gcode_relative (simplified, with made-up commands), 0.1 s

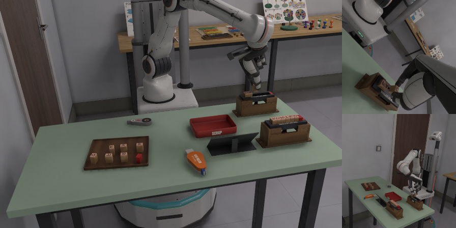R 399 377 128, -2 33 -94, -100 -6 0, 7, tips 21 45 176, 22 82 178, 9 64 89, -14 61 80, -31 59 72. Camera 1561 -76 610, -89 8 -45, 11 99 -5

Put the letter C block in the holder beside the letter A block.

G91 G1 X-0.1 Y0.0 Z-0.9 A0.0 B0.0 C-0.3 S0.0
